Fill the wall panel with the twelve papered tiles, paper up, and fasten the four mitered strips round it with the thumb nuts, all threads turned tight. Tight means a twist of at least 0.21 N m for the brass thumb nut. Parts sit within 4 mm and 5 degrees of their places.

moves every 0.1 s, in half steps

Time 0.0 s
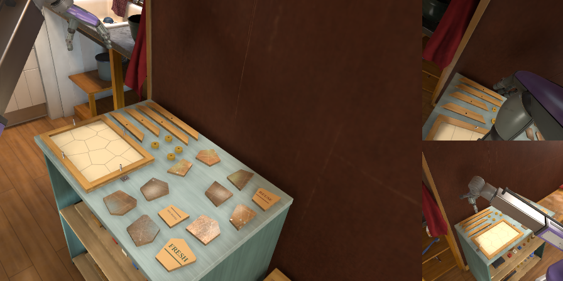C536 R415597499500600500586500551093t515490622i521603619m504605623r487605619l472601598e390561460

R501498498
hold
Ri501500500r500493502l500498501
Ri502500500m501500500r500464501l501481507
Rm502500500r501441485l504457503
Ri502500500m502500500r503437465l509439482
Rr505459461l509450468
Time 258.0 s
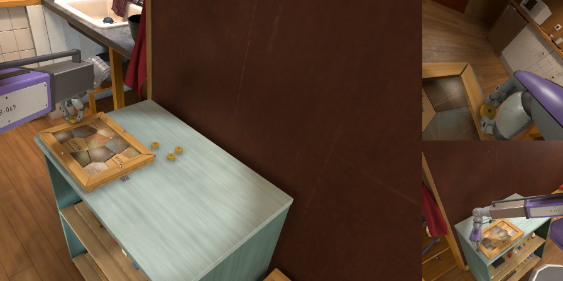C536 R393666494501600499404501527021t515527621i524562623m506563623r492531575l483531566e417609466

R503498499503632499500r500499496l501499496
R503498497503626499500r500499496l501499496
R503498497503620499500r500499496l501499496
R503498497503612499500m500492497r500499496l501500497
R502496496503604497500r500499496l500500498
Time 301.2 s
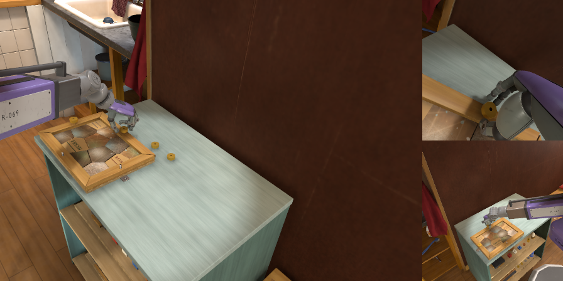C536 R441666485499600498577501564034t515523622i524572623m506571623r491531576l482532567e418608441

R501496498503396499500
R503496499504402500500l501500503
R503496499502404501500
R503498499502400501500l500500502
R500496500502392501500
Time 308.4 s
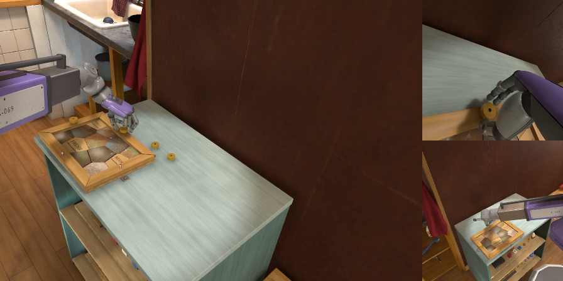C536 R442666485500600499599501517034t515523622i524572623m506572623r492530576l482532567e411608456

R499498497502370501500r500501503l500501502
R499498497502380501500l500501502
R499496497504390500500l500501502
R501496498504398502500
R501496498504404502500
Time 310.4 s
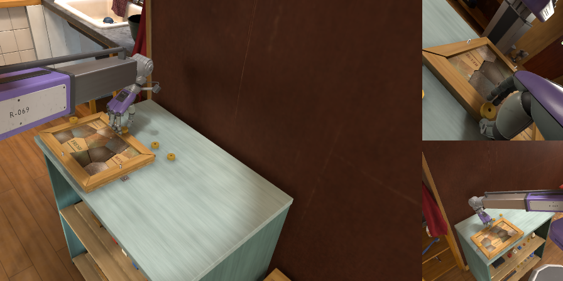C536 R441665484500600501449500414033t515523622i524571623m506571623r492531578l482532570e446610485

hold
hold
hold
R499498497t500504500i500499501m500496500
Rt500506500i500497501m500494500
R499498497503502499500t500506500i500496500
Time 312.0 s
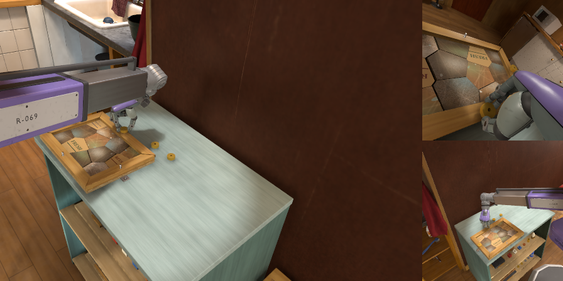C536 R441666485501600499401501513020t513528622i524564623m507563623r492530574l483531565e458609463

R499496497504632502500t505515496r500499496l501499496
R499498497503632499500r500499496l500499496
R499498497503632499500m500494498r500499496l500499496
R500498496503626499500
R500496496503618499500r500499496l500500498
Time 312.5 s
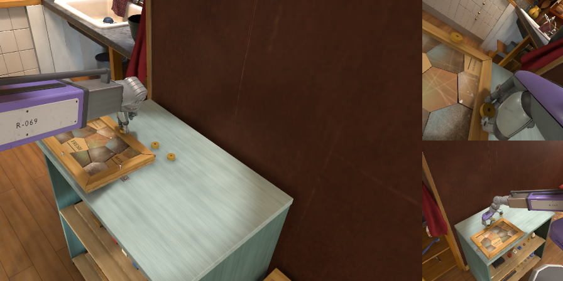C536 R442666485500600499468501595020t514528622i524564623m506563623r492529568l483530559e444608438

R499496497503610499500
R497496497503602497500i498493498r500500496
R496498498502596496500
R498498499501596498500
R498496499501600498500
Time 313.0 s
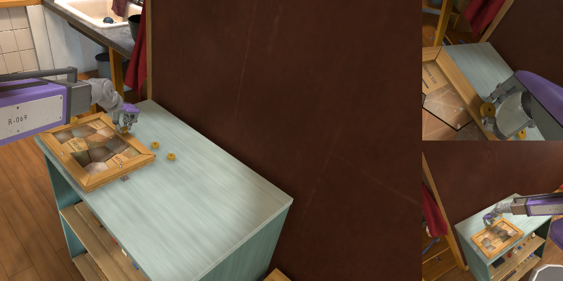C536 R442666484499600499552501585020t514529622i523565623m506563623r492528565l483530557e425608436

R500496500501604498500
R500496500501616498500
R500496500499626497500
R500496500499634497500
R500496500499634497500
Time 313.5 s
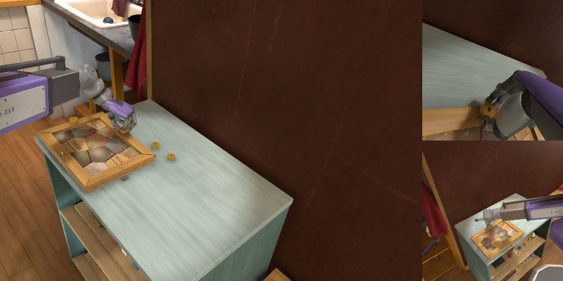C536 R442666484499600500600501503020t514529622i523565623m506563623r492528565l483530557e412608455

R501496498499632497500
R501496498498632499500
R501496498498632499500
R500496500497632501500
R501496498497634501500
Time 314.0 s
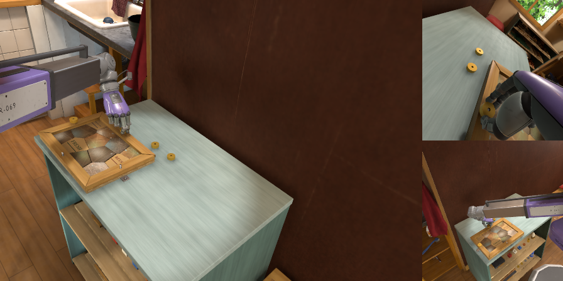C536 R441666484500600501546501411020t515529622i523565623m506563623r492528565l483530557e421609482

R501496498497614501500
R501496498497568501500
hold
hold
R502496496
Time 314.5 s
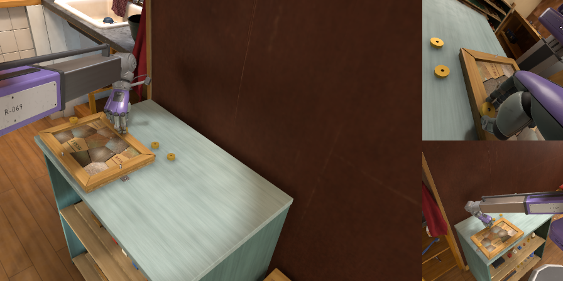C536 R441666484500600500496500400020t515529622i523565623m506563623r492528565l483530557e433610488

Rt503512497i500493499
Rt501505499i500497500m500498499r500500499
R501496498500498500500t500500499i500501500m500501500r500500501
Rt500500499r499500500
R501498498500494500500t500500499i500503500m500501500r500500499
R501498498500458500500t501500500i500504500m500501500r500500499
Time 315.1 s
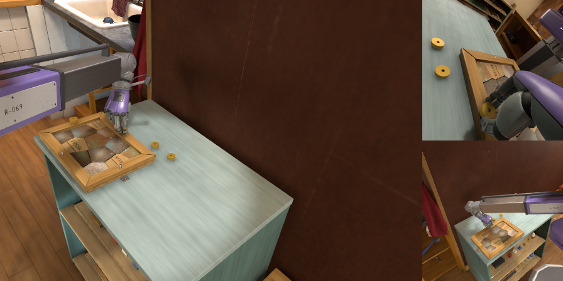C536 R441665484500600500497500400024t514527622i524566623m506564623r492528566l483530557e433610488

R501498498500412500500t501498501i500503500m500502500
R501498498501378498500t501495500i500505499m500508499r500500502l500500502
R501498498501370498500t500496500i500503500m500509499r500500504l500500505
R501498498501368498500t500498499m500506499r499502509l499501510
R499498497500368500500m500501500
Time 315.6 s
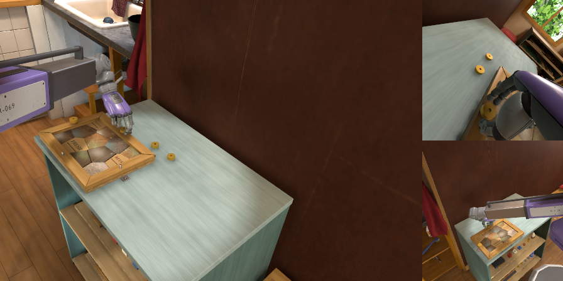C536 R442666485500600500579500438035t515523622i524572623m506573623r492528570l483530562e415609474

R499498497500368500500r499501504
R498498499501368498500t500501500r500501503
R500498500503368499500r500501503l500501502
R499496497502370501500l500501502
R499496497504376502500l500501504
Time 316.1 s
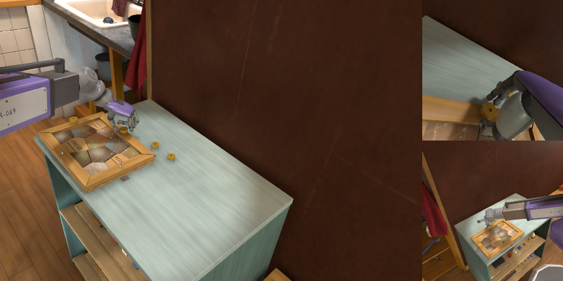C536 R441666485500600498590501544033t515524622i524572623m506572623r491531577l482532568e415608446

R499498497504388502500
R501498498504398502500l500500502
R503496499504404502500
R503496499504406502500
R503496499502402501500
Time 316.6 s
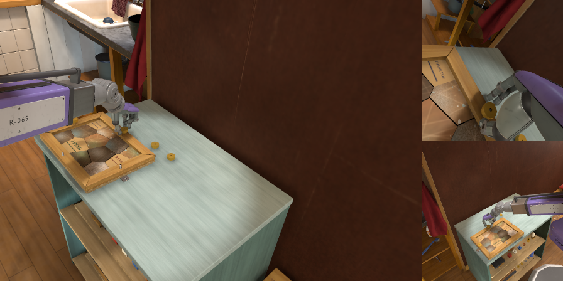C536 R441666484501600499523501597033t515524622i524572623m506572623r491531578l481532570e431608434

R501496498501394503500
R500496500501386503500
R500498500500378504500
R500498500500372504500
R502496501500370504500
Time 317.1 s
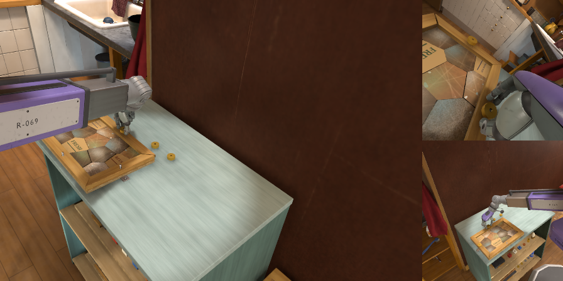C536 R441666484502600499432502573033t515524622i524572623m506572623r491531578l481532570e451609445

R500496500498368504500
R501496498498368504500
R501496498497368501500
R501496498497370501500
R501496498497368501500
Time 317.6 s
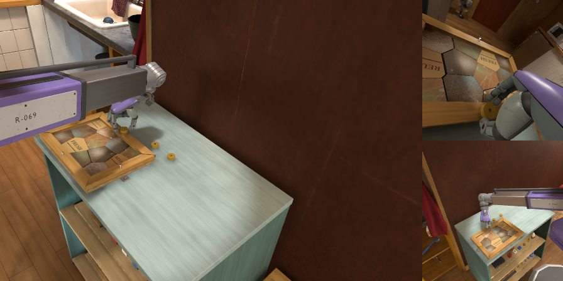C536 R441666484501600501404502471033t515524622i524572623m506572623r491531578l481532570e457609473

R501496498497368501500
R500496500496378500500
R498496499496422500500
hold
R501498498498494499500
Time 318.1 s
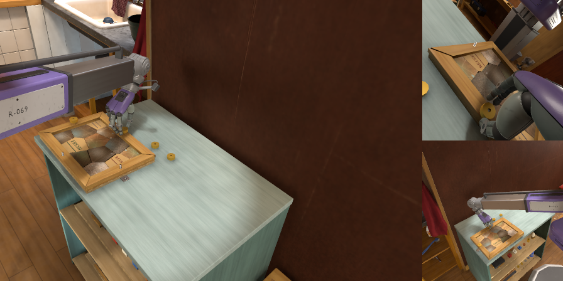C536 R441666484500600500454500411033t515524622i524572623m506572623r491531578l481532570e444610487

R501498498
R501498498500500500500i500497500
Rt500504500i500493500m500496500
R499498497500502500500t500505500i500492500m500495500
Ri500492499m500495500
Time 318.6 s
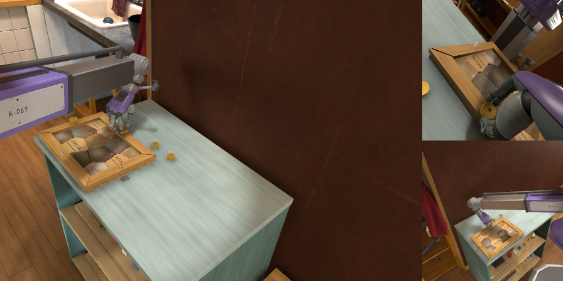C536 R441666484500600500454500411027t515526622i524566623m506569623r491531578l481532570e444610487

R499498497500502500500t500499500i500492499m500495500
R499498497502504501500t500499500i500498500m500495500
Rm500495500
R500498500500532500500m500495500
R500498500501580498500t500504499i499497499m500499499
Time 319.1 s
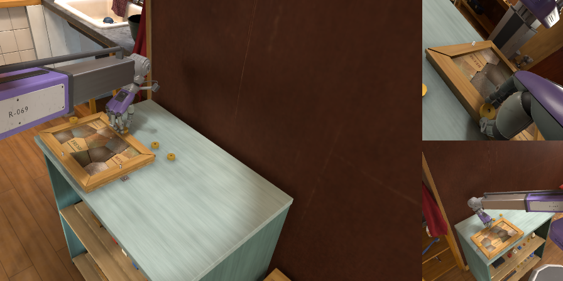C536 R441666484500600500447500415024t515525622i524564623m506564623r491531578l481532570e445610486

R500498500500618500500t500509498i499494499m500497498r500500498l501500498
R500498500502630501500t501513496i499492498m500494497r500499496l502499496
R500498500502632501500
R500498500502632501500r500499496l502500496
R500496500502634501500i498492498r500499496l502500496
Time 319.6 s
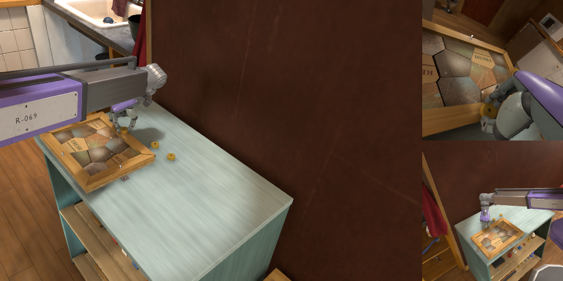C536 R441666485501600499400501505021t515527622i525563623m506564623r492530575l483531566e458609465

R501496498502632501500m500494498r500499496
R501496498503630499500r500499496l501499496
R501498498503632499500t502512497r500499496l500499496
R502496496503628499500
R502496496503618497500r500499496l500500497
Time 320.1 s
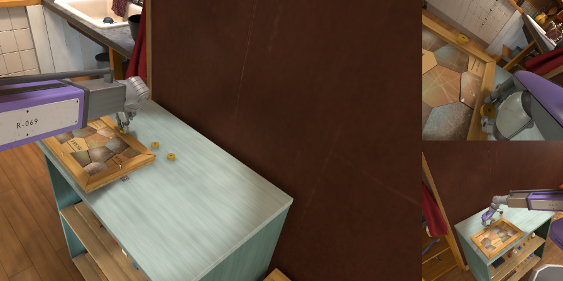C536 R441666485499600498460501592021t515527622i524563623m506564623r492529569l483530560e446608439

R502496496503610497500r500499496
R499496497503602497500
R499496497501598498500t502511497r500500497l500501499
R499498497501596498500
R499496497501600498500
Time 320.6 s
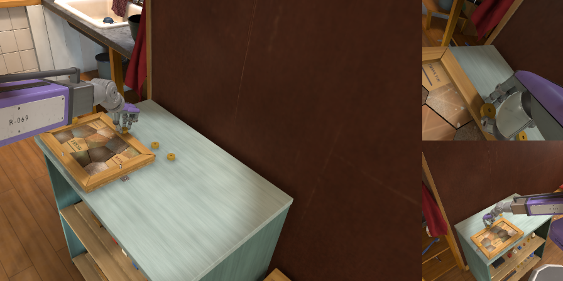C536 R442666485499600499545501589021t515528622i524563623m506564623r492528566l483531557e426608435

R499496497499604497500r500501498
R501496498499614497500
R501496498499624497500
R500496496499630497500
R499496497497632497500
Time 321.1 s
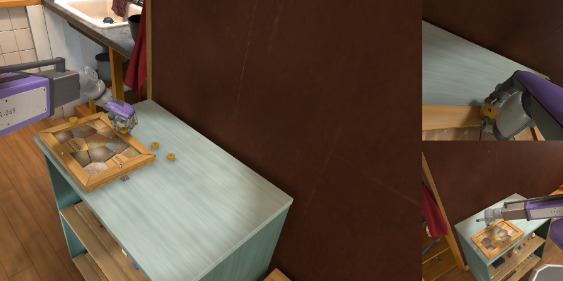C536 R442666485499600501599501512021t515528622i524563623m506564623r492529565l483531557e412609453

R499496497496632498500
R499496497498632499500
R499496497498632499500
R499496497497632501500
R498496499497632501500
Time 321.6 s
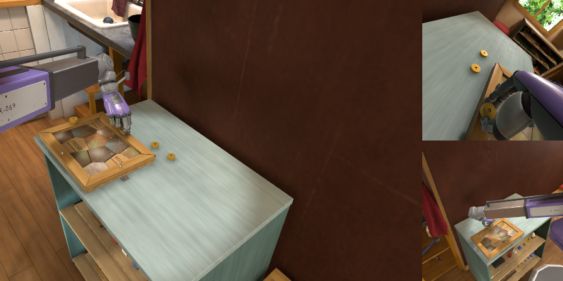C536 R442666484500600502553501415021t515528622i524563623m506564623r492529565l483531557e420610480

R498496499497626501500
R498496499497586501500
Rt503511497r500500498l501500500
R498496499499508502500
Rt503507498i498493499m500495498
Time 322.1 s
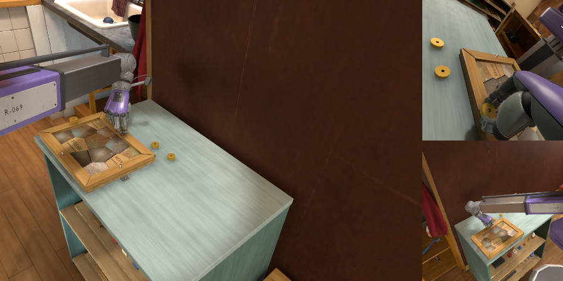C536 R441666484501600500495500400021t516528622i524563623m506564623r492529564l483531556e433610488

Rt502509498
Rt501505499i499496499m500497499r500500499
R501496498500498500500t500501500i500499500m500499500r499500500
Rt499500500i501500500m500501500r500500501
R500496500500498500500t500499500i500502500r500501500
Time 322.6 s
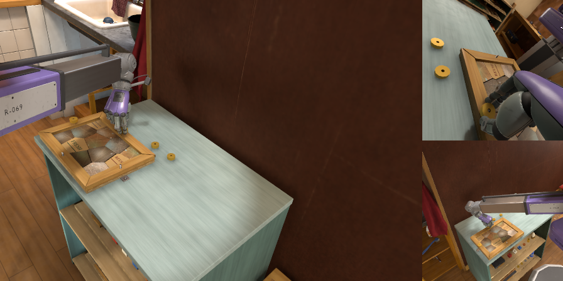C536 R441666484500600500496500400023t516527622i524564623m506565623r492529564l483531556e433610488

R500498500500476500500i500501500m500501500r500500499
R501498498500430500500t500499500i500501500m500501500r500500499
R501498498500390500500t500496500i500507500m500504500
R499498497500370500500i500506500m500507499r499501504l500500506
R499498497500366500500t499498500i499505500m500505500r499501506l499500505
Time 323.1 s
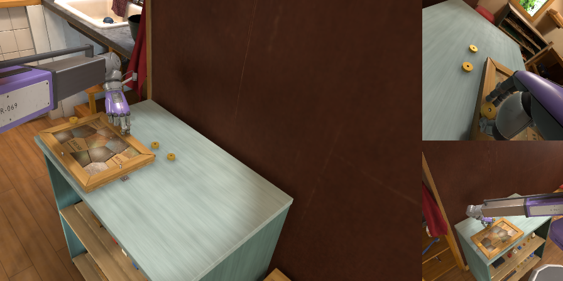C536 R442666485499600500555501416031t516524622i525570623m506570623r492529565l483531557e420610481

R499498497501366498500l499500509
R501498498501366498500r500500506l500500505
R499498497501368498500m500499500r500500505l500500506
R501498498501366498500r500500505l500500505
R499496497503366499500r500501503
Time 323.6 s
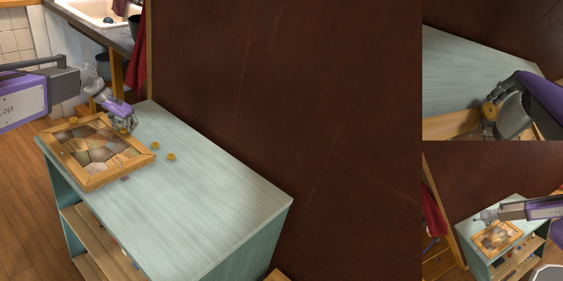C536 R442666485500600499599501514034t515523622i524572623m506572623r492530575l482531567e412609454

R499496497503374499500l500501502
R500496496502386501500r500501501l500501502
R502498496502398501500
R503498499504402502500l500501502
R503498499504404502500
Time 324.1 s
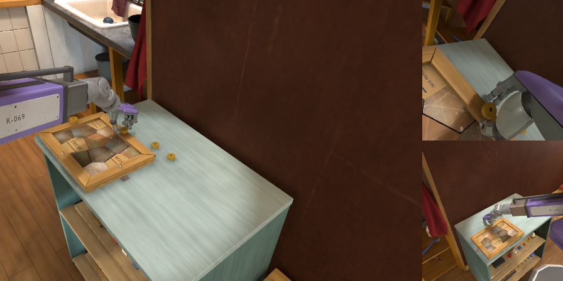C536 R441666485500600498545501589033t515523622i524572623m506571623r492531578l482532570e425608435

R503496499504406502500
R501496498502398501500
R501496498501390503500
R500496500501380503500
R500496500501376503500
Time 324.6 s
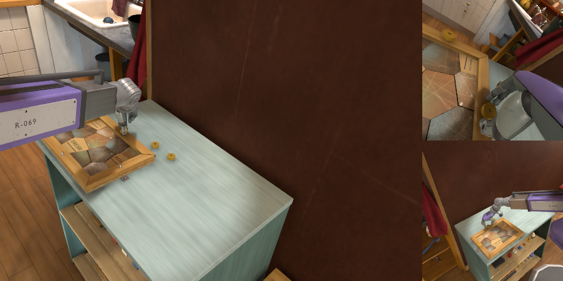C536 R441666485502600499460501592033t515523622i524572623m506571623r492531578l482532570e445608439

R501498498501368503500
R501498498498368504500
R503496499497368503500
R501496498497368501500
R501496498497368501500
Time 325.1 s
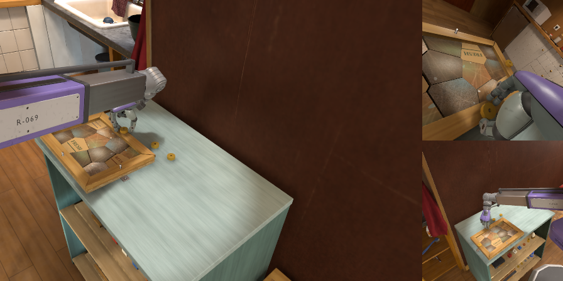C536 R441666485501600501400501504033t515523622i524572623m506571623r492531578l482532570e458609464

R501496498497368501500
R501496498497368501500
R501498498496370500500
R499496497496398500500
R498496499496446500500
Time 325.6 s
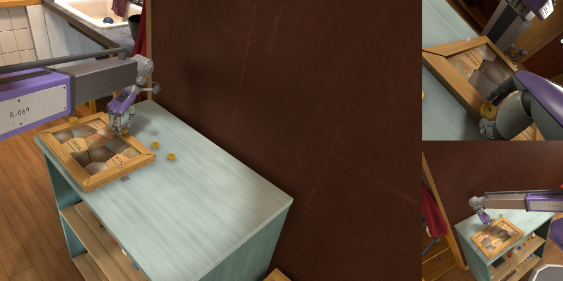C536 R441666485500600501448501415033t515523622i524572623m506571623r492531578l482532570e445610486

hold
hold
Rt500501500i500498500m500498500
R502498496t500505500i500493500m500495500
R502498496502502501500t500506500i500492500m500494500
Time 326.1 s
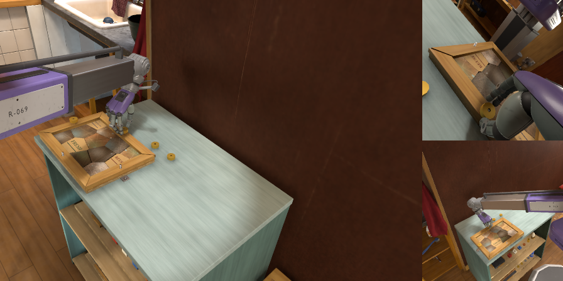C536 R441666484500600500454500411028t515525622i524568623m506568623r492531578l482532570e444610487

Ri500492500m500494500
R499498497500502500500t500500499i500493499m500494500
R499498497501502498500i500498500m500494500
R501498498501510498500t501508498i499496499m500496498
R501498498500548500500t502522494i498491498m499492496r500499497l501500498
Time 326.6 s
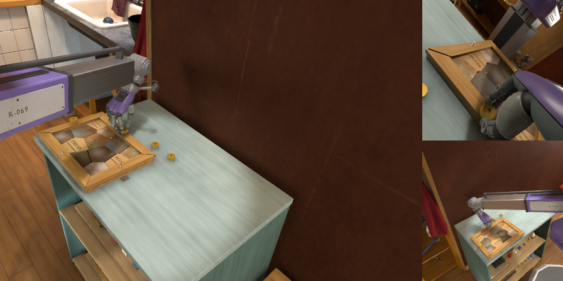C536 R441666484501600500448501414022t515526622i524563623m507563624r492531578l482532570e444610486

R501498498500588500500t504533488i497484496m499486493r500499496l502499496
R499498497502610501500t505534485i497482495m499484492r500499496
R499498497502618501500t505534485i497482494m499482492r500499496l502499496
R498498499502620501500r500499496l502499496
R497498501501620503500r500499496
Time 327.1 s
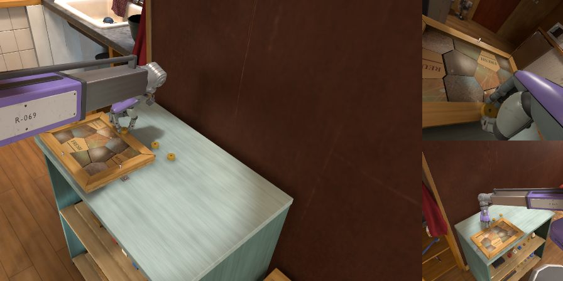C536 R441666484501600500400501491019t515528622i523562623m505563623r492529572l484530564e458610471

R497498501502618501500t505533485r500499496l501499496
R500498500502618501500r500499496
R500498500503616499500
R500498500503618499500m500484492r500499496l500500498
R500498500503618499500
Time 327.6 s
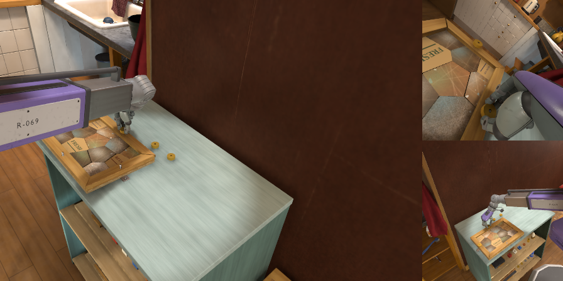C536 R441666485500600499440501580019t515528622i523562623m505563623r492528568l484530559e452609445

R502498501503616499500
R503498499503608499500t503533485r500500497l500501499
R503498499503604499500
R503498499501598498500
R503498499501596498500
